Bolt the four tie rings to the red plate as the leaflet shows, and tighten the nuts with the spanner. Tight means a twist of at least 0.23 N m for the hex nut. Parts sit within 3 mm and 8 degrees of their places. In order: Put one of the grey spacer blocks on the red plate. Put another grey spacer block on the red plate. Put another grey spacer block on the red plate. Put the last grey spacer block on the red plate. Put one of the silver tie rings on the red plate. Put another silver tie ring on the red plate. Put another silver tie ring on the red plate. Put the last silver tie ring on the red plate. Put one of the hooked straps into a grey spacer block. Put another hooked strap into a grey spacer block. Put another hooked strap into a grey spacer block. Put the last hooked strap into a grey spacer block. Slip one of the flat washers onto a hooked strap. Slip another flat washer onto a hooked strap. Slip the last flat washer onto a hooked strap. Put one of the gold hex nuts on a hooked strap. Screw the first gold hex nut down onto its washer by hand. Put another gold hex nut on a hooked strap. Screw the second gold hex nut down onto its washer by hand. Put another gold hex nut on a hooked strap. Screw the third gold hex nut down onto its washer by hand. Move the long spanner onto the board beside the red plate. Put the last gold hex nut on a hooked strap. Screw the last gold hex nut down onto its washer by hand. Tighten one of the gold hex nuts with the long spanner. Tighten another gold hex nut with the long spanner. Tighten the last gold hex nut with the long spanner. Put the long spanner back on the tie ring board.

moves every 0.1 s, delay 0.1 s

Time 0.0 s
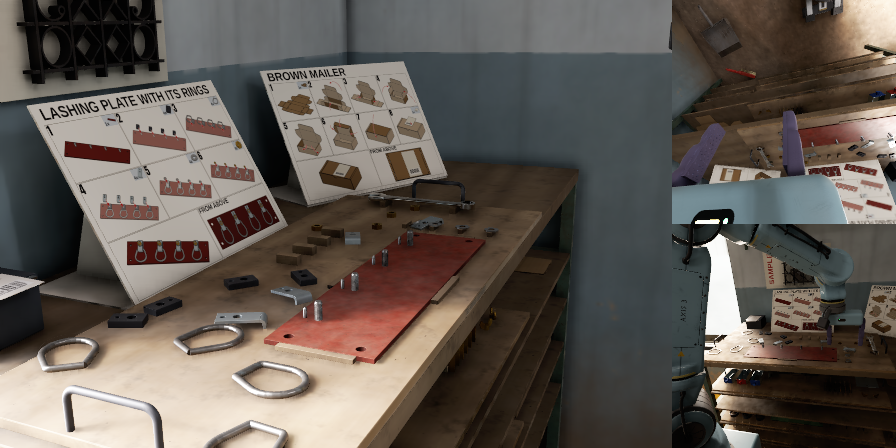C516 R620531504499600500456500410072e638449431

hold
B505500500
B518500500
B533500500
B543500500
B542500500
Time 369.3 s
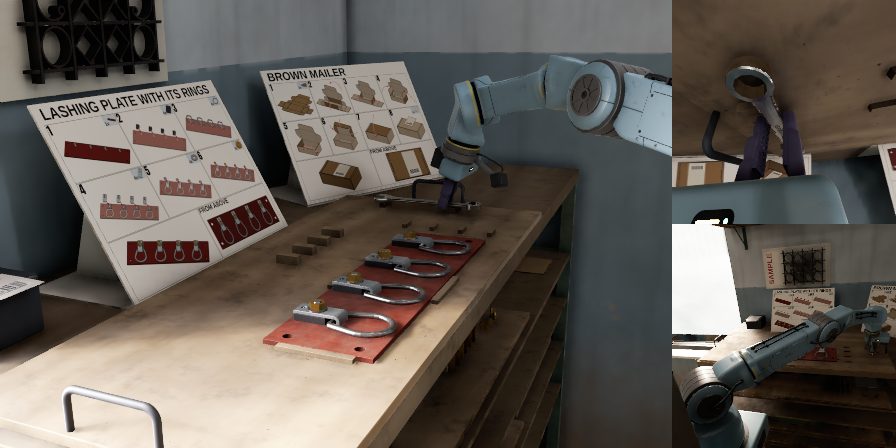C516 R548587590474595516449500414016e593530508

hold
R500501500500500499510
hold
R500501500
hold
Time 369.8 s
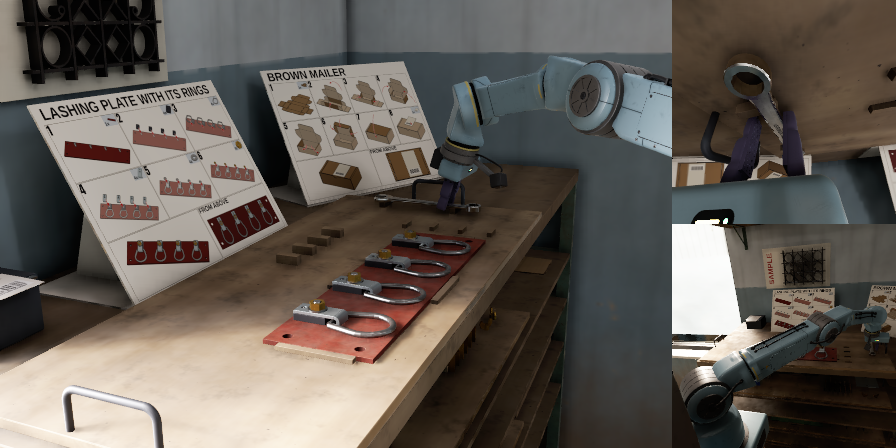C516 R548587590475595516449501414026e593531508

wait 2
R500499499
R499496498
R499487498
R500478498
R504466496499500499500
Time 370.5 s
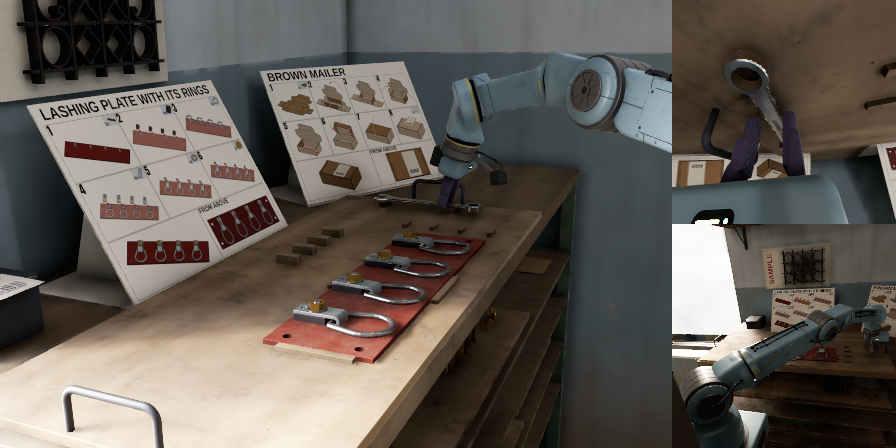C516 R547584590475595516449501414026e593527507

R508458491498500498519
R515457482497500495500
R521460474496500493500
R522466472496500493500
R521473474496500493500
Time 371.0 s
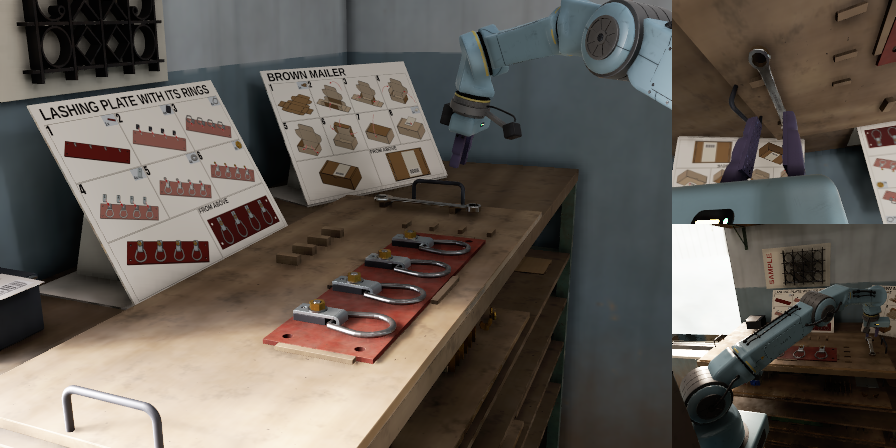C516 R554563581482598511449500414026e597503500

R516481481497500495500
R509488488498500497500
R504496495
R501499498
hold
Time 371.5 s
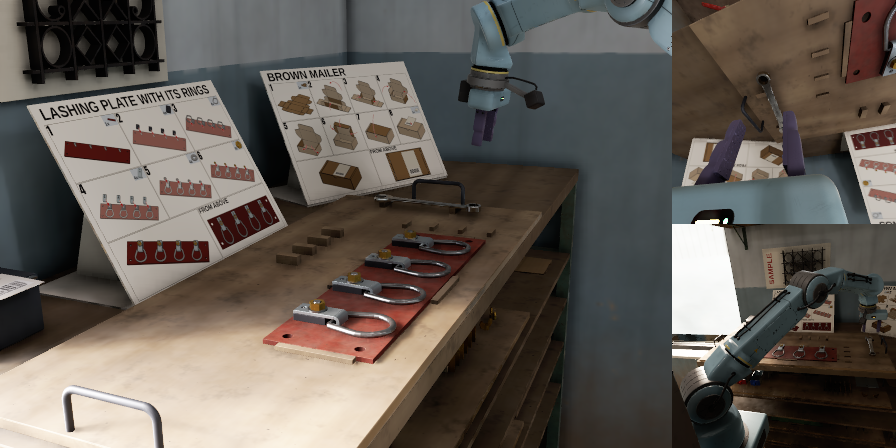C516 R560555573488599508449500414045e599494495

hold
hold
hold
hold
hold
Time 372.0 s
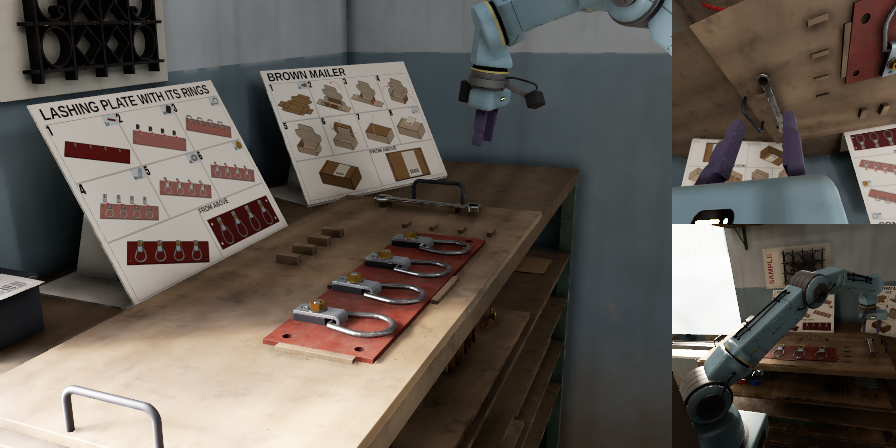C516 R560555573488599507449500414045e599494496

hold
hold
hold
hold
hold
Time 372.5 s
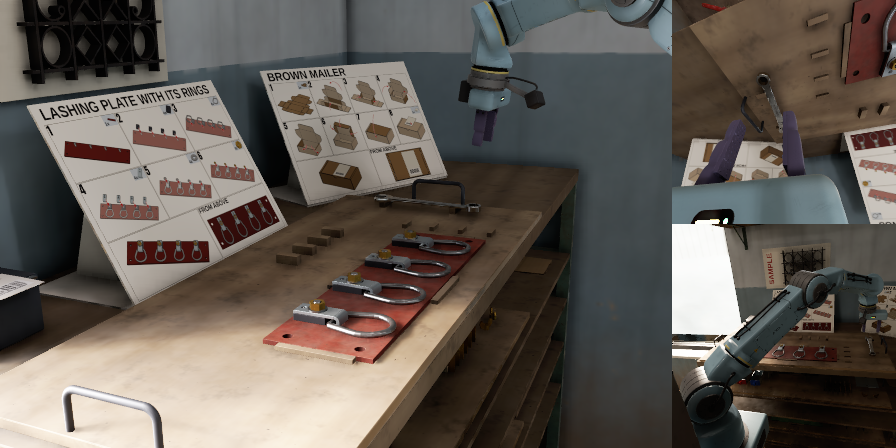C516 R560555573488599507449500414045e599494496

done
